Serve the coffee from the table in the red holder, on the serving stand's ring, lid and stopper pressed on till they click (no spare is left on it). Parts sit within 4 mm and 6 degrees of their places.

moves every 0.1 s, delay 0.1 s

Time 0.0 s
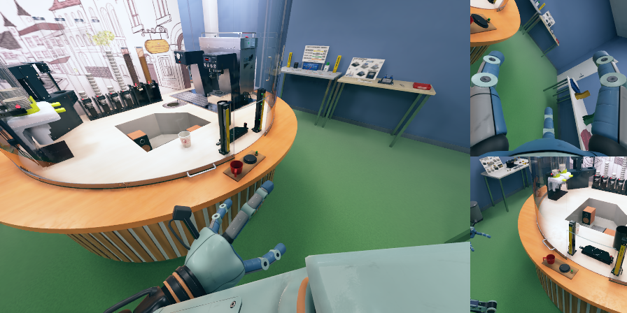C537 R509572293563509577573460445142t500418647i571541647m429541647e539513246

hold
R500501499498500501500
R499503498496500504500
R497505497492500507500
R496508495489500510500
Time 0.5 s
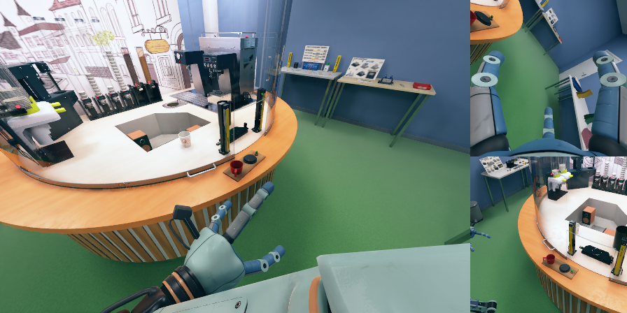C537 R509573292563518576575460447142t500418647i571541647m429541647e541513245

R496508495489500510500
R496506496491500507500
R497503497494500504500
R498501499
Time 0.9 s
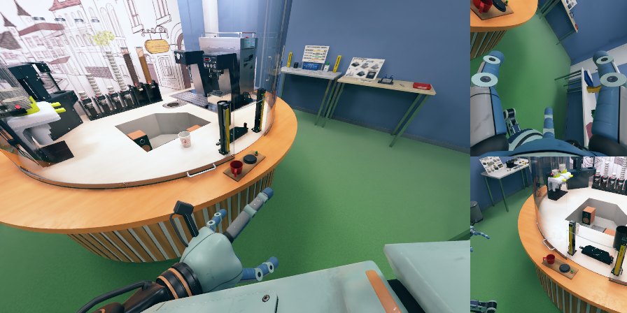C537 R507576290560534572579462452142t500418647i571541647m429541647e545512245

R499500500500500501500
R500500500
hold
B503499501
B510498505
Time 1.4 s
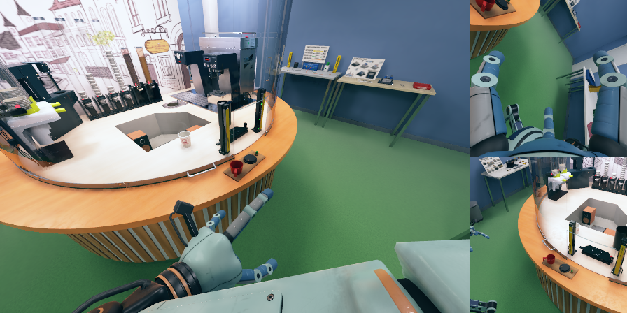C537 R507576290560535572579462452142t500418647i571541647m429541647e545512245

B520495510
B531493514
B540491518
B547489523
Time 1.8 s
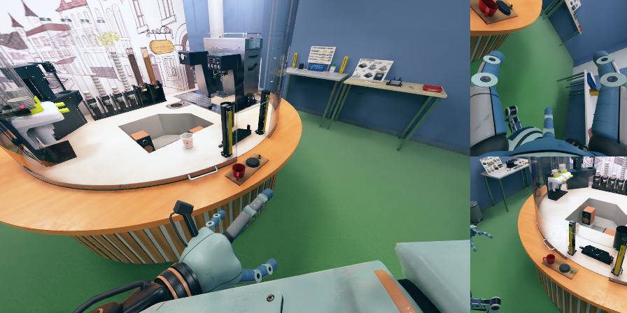C537 R507576290560535572580462452142t500418647i571541647m429541647e545512245

B554488526
B559487528
B564486530
B566485531
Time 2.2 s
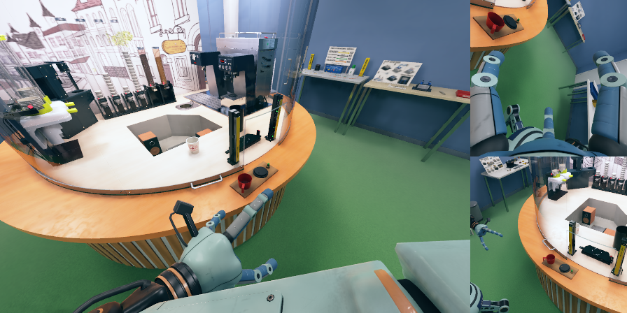C537 R507576290560535572579462452142t500418647i571541647m429541647e545512245

B565485531
B564486530
B561487529
B557488527
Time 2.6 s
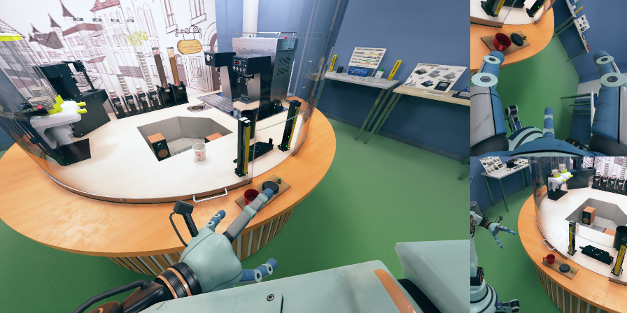C537 R507576290560535572580462452142t500418647i571541647m429541647e544512241

B551489525
B544490521
B536491517
B526493512
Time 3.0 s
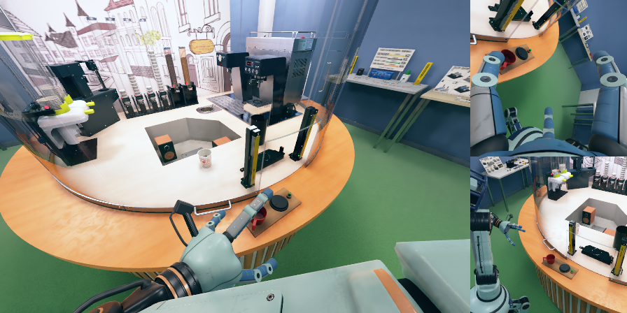C538 R507576290560535572579462452142t500418647i571541647m429541647e545512244

B516496508
hold
hold
hold
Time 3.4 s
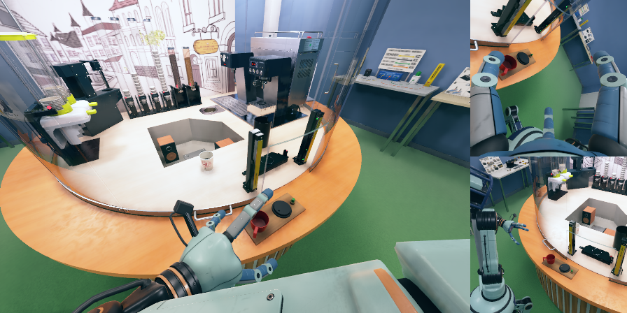C537 R507576290560535572579462452142t500418647i571541647m429541647e545512245

hold
hold
hold
hold
R503501503500504503500t500505500i495497500m505497500
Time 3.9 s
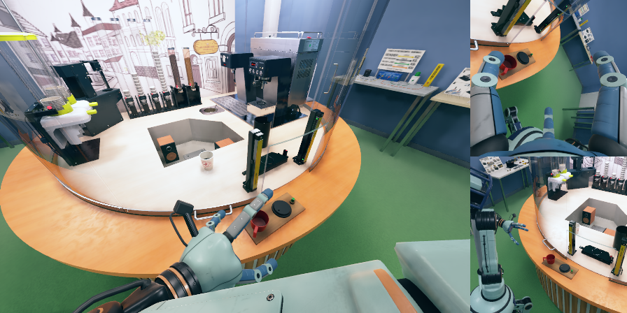C537 R507576290560535572579462452142t500418647i571541647m429541647e545512245

R506503508500508507500t500512500i490494500m510494500
R510505513501514513500i490494500m510494500
R514506517502519517500t500510499i491495499m509495499
R516507519503522519500t500506500i497498500m503498500
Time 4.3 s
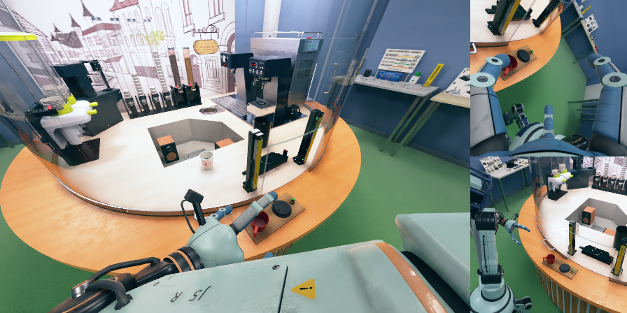C537 R510578294565543563575474440124t500429647i561535647m439535647e547512245

R517508520504524520500t500500501
R517507521505525520500t500504502i487493501m513493501
R517507520506524519500t500499500i499499500m501499500
R518507520507525518500t500505500i492496501m508496501
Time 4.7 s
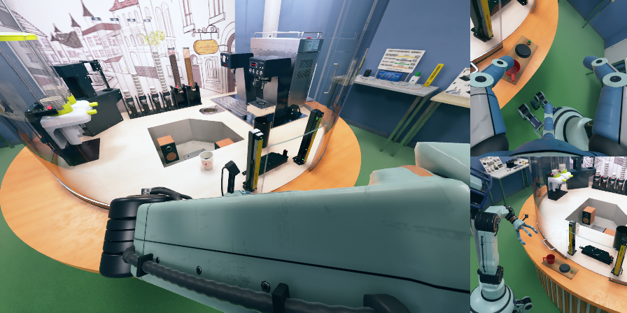C537 R518582303569560540552497415110t500434648i553531647m447531647e549512245

R518507519507525517500t500500499i505503499m495503499
R518506519508525516500t500500499
R518506519509526516500i505503499m495503499
R518506520509526515500
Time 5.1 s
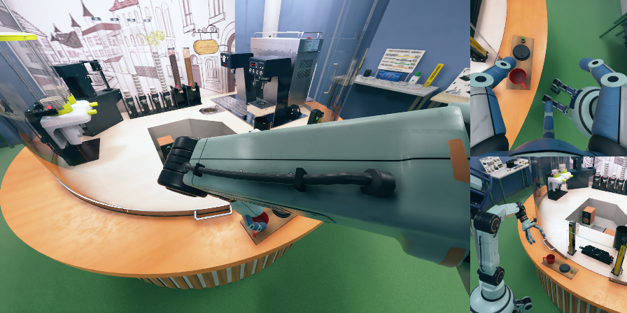C537 R525586310564574522514516402113t500435647i555532647m445532647e550512245

R519506520509526515500
R519506520510527514500
R519506519510527513500
R518506519510527513500
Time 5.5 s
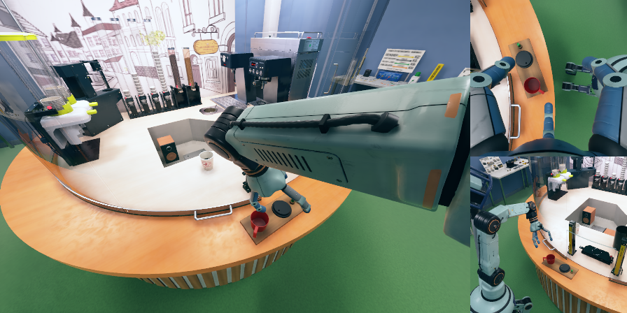C537 R533589319552585508469528409116t500434647i557533647m443533647e550512246

R519505520510527513500
R520506520510527512500
R520506519510528512500
R519506519510528511500
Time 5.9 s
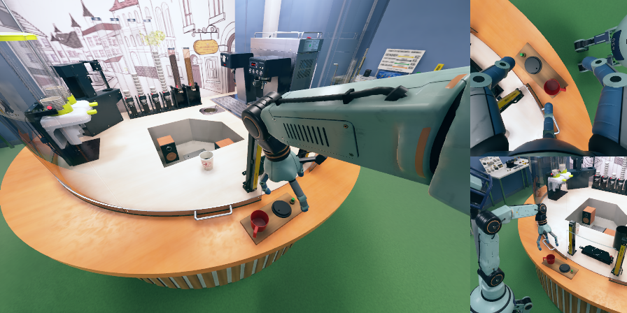C537 R540592327536593503430529434116t500434647i557533647m443533647e550513248

R520505520510528511500
R520506520510527511500
R521506520510528511500
R520506519509528511500
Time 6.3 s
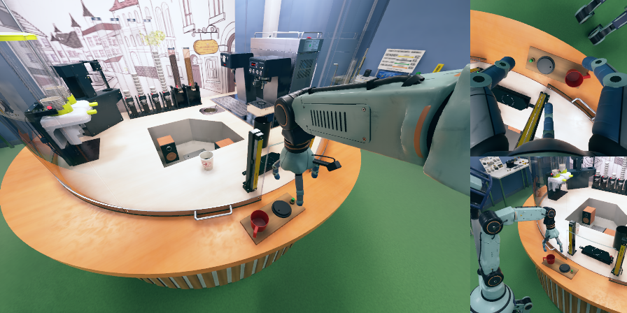C537 R548595336521598504406521474116t500434647i557533647m443533647e551514251

R520506519508528511500
R521506519509528512500
R521506519509528512500
R521506519508529512500
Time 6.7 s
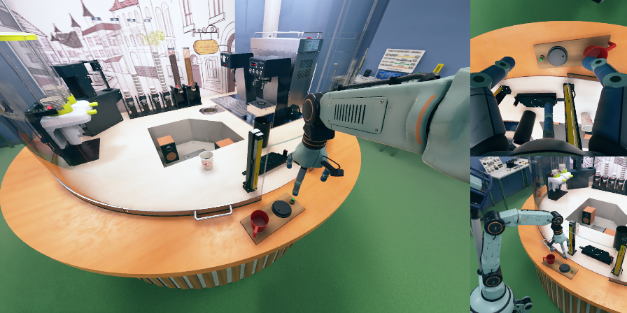C537 R557597345506599510402504518116t500434647i557533647m443533647e552515254

R521506520507529512500
R521506519507528512500
R521505519507528512500
R521506519507528513500
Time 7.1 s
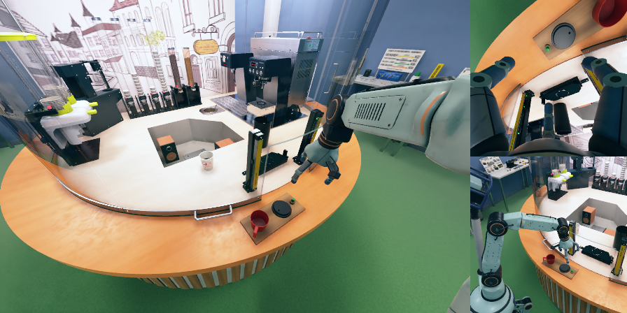C537 R565600354494598520420483557116t500434647i557533647m443533647e555516259

R521506519507528513500
R521506519506528513500
R522505519506528514500
R522506519506528515500
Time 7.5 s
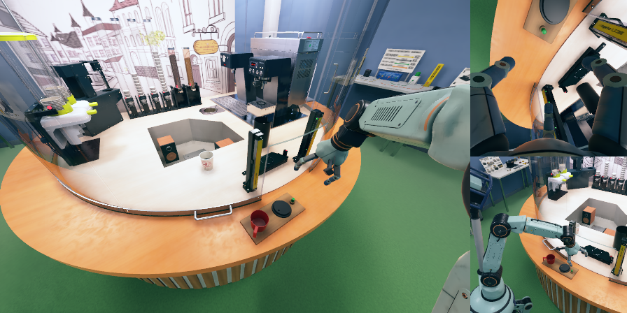C537 R574602363486593533456464583116t500434647i557533647m443533647e558518264

R522506518506527515500
R521506518506527515500
R521505518506527515500
R522506518506527516500
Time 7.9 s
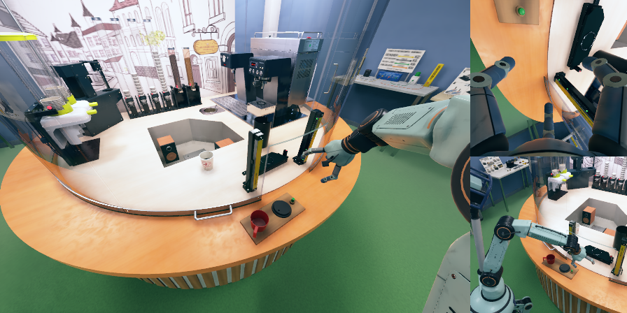C537 R583605372482587547502453588116t500434647i557533647m443533647e562521268

R522506519506527517500
R522506519505527517500
R522505518505526517500
R521505516505525516500
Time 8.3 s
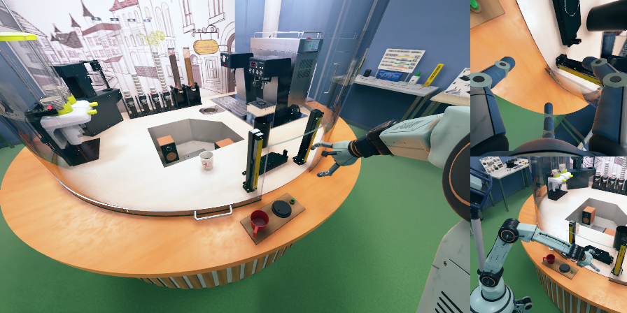C537 R593607380483578560549454574116t500434647i557533647m443533647e567524273

R520505515505523515500
R515504512504517512500
R509503508503511508500
R504501504
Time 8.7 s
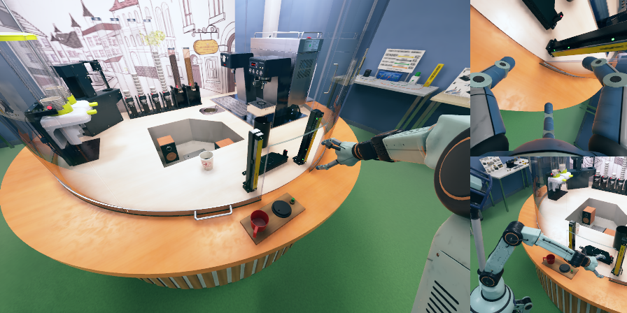C537 R600609387487572568577464553116t500434647i557533647m443533647e570527276

R501500501501502501500
hold
hold
R497501504
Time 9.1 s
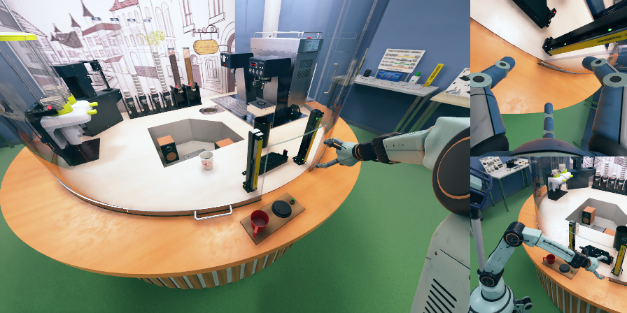C537 R601609387487571570579465550116t500434647i557533647m443533647e570527276

R495503509
R491506516500499500500
R490508521
R493507523500499500500
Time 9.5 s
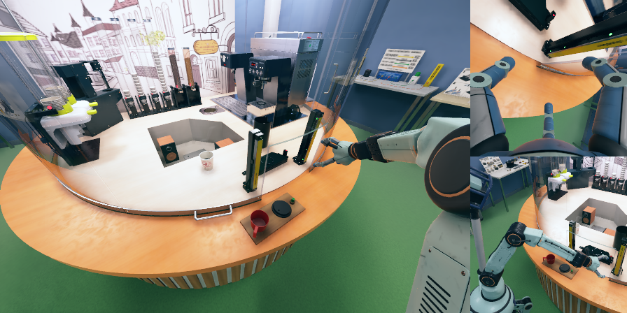C537 R598611392487571569579465551116t500434647i557533647m443533647e570530280

R499506523
R508504522500498499500
R517502521500497499500
R523500522500496500500
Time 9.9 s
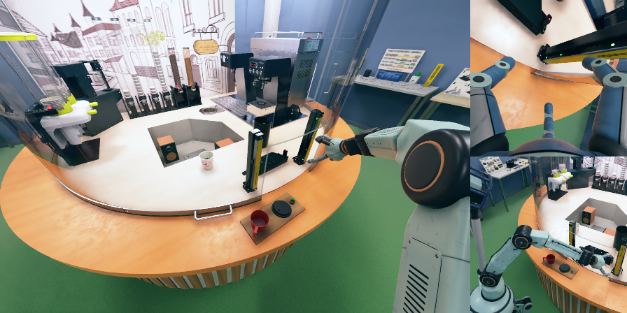C537 R599613402486571569577465553116t500434647i557533647m443533647e574537288

R526500523501496500500
R529500523501498501500i499505500
R529501523499499502500i498511500
R524501520499499502500i498512500
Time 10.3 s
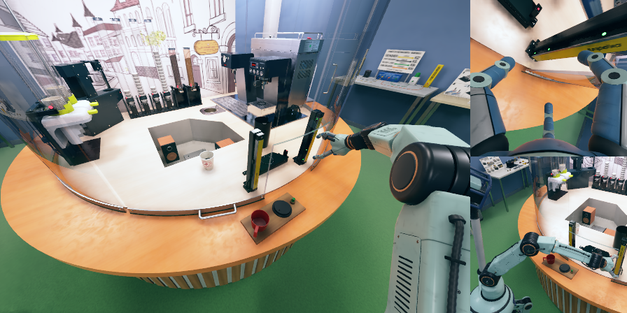C537 R609613412482570569573463557114t500434647i560522647m443533647e582548296

R517501514500499502500i498512499
R511500508i498509499
R507499505500500501500i497508499
hold
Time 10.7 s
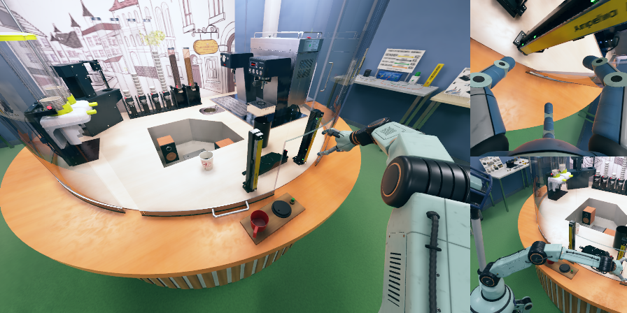C537 R615613417480571568572464559117t500434647i558534646m443533647e586557299

Ri497505500
R501500500
Ri498504500
R501500499i499503500
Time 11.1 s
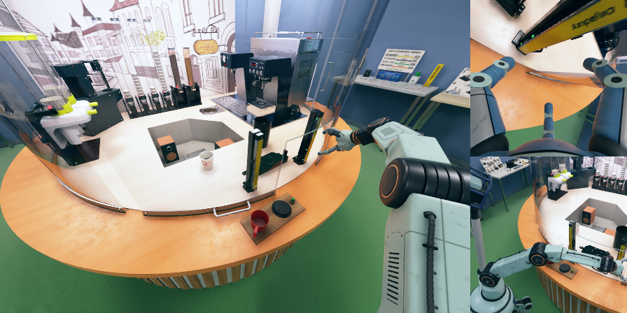C537 R615613418480571568572464559116t500434647i557535646m443533647e586557300

R501500493
R502500485i499502500
R502500473500502501500
R498501464500504501500i499500500
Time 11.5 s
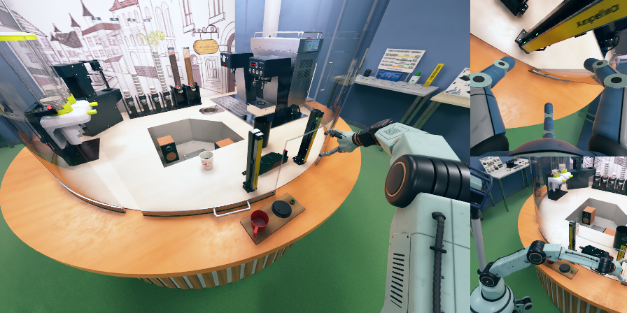C537 R615613411480571568573464558117t500434647i556537646m443533647e585550295

R486502461500507502500i500497500
R473505461499511503500i501496500
R460507462499514503500
R452507463499515503500
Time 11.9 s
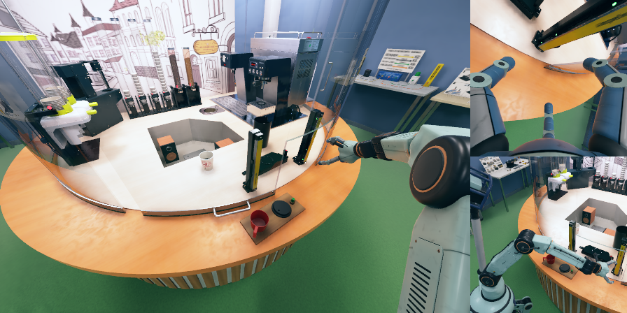C537 R605615394489570571582467546116t500434647i557534646m443533647e574533283

R448507465499515503500
R447507466499514503500
R449507466498513503500
R451507467497512503500
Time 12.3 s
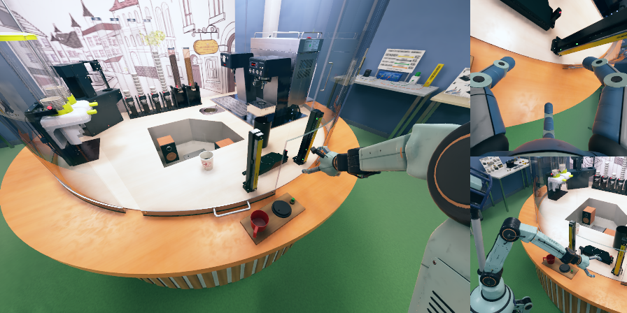C537 R584617379501570571592471527116t500434647i557533646m443533647e560521269

R451509466496511502500
R449510465495511502500
R448509465495510502500
R447508467496509502500
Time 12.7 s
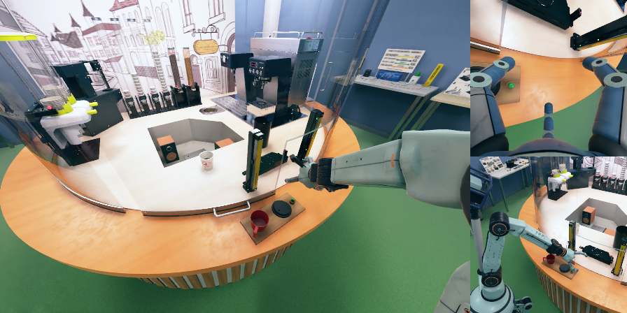C537 R563620363511574566596474513116t500434647i557533646m443533647e552516257

R447509467495508502500
R448509468493507502500
R447507469491505502500
R445506470491503502500
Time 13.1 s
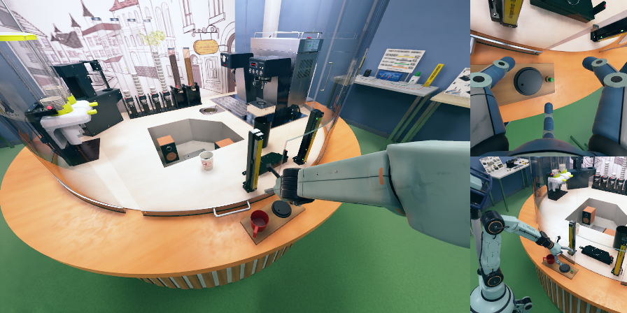C537 R541623348517580558597476504116t500434647i557533646m443533647e549514251

R444504472492502501500
R442501474492500500500
R441499476492499500500
R440498478493498500500
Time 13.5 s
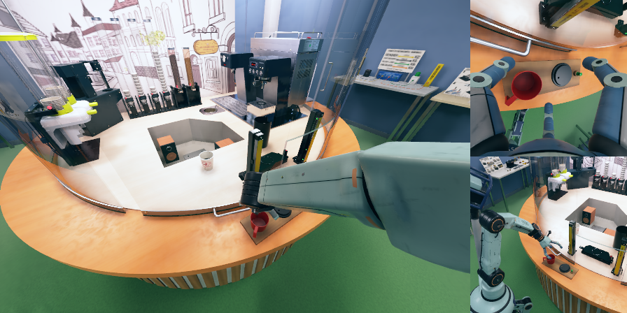C537 R517623336519586548597476505116t500434647i557533646m443533647e546514252

R440497480494497499500
R439496481494495499500
R438494482495494499500
R438493483497494498500
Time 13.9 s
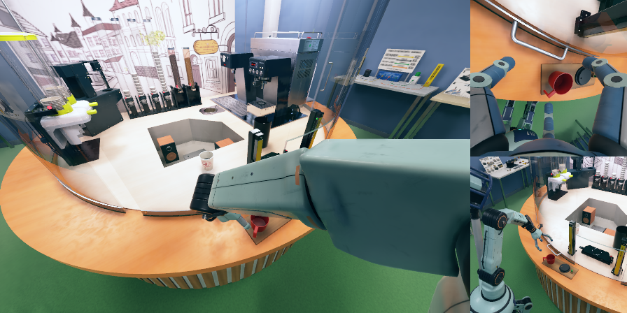C537 R491621326519589543596474513116t500434647i557533646m443533647e537517256

R437494485498493498500
R438494486498493498500
R438494488500493498500
R437495489501492498500
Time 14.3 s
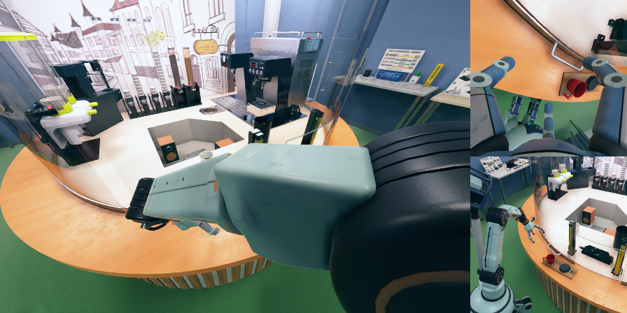C537 R465618319518589543593470523116t500434647i557533646m443533647e523522259

R437495490502491499500
R438496492503492499500
R438496494504492500500
R438497496505492500500
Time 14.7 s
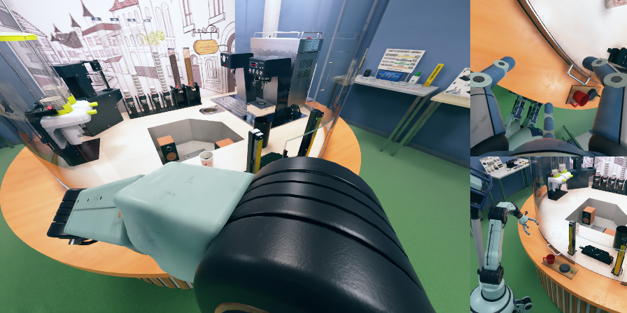C537 R438616315515586548588467533116t500434647i557533646m443533647e505530260

R438497499507492501500
R438498502508492502500
R438498504509492503500
R439497507510493504500
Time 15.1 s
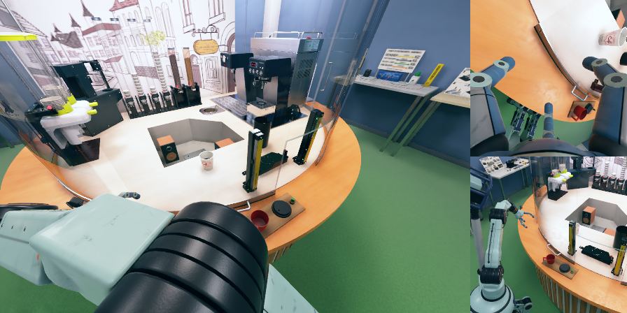C537 R410615315508581558585464539116t500434647i557533646m443533647e487544257

R443496511511493505500
R450497516511493505500
R466497521509495505500
R484497525506496504500
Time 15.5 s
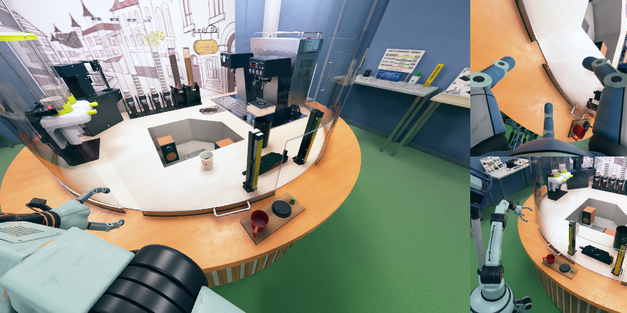C537 R389614320498573568584464541116t500434647i557533646m443533647e475561256

R500497528
R510499527
R517500520501499501500
R522500512501498501500
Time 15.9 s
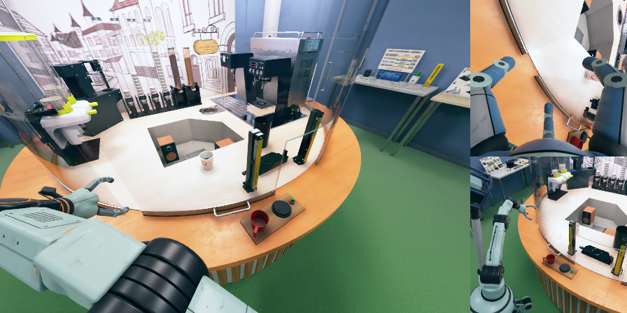C537 R392613331495571570584465542116t500434647i557533646m443533647e478559260

R528499505500497500500
R534499500500497500500
R539500498500497500500
R547500498i497505501
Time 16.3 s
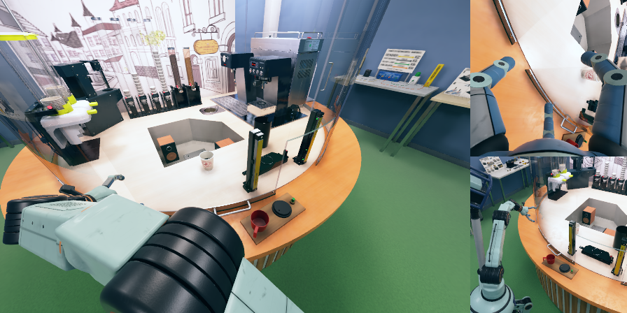C537 R405613332491570570580463547118t500434647i565521645m443533647e491544262

R554499499499500501500i492511502
R556499501499500502500i490514502
R555499503499500503500i490516501
R554500504499500502500i491516501
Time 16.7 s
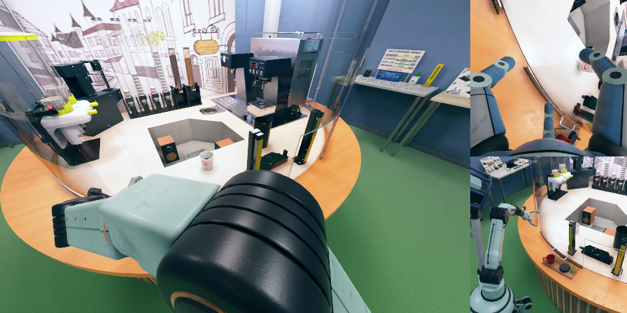C537 R426613332488570570578463550115t500434647i561524647m443533647e507530261

R553500505499500501500i493514500
R553500506498500501500i495513500
R552500508498500501500i495514499
R552500509499499501500i496513499
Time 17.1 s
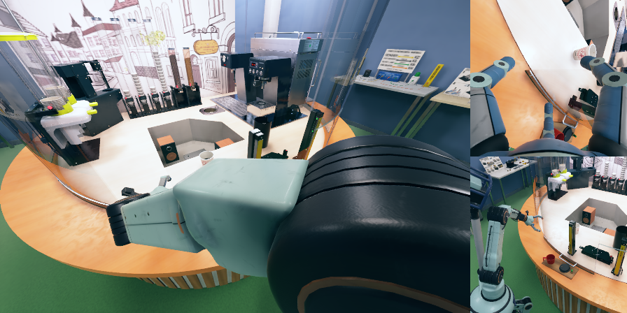C537 R448613333485570570576463553115t500434647i556531647m443533647e523521259

R553501510i497513498
R553500511498500501500
R552500512498499501500
R551500512499499501500i499509499
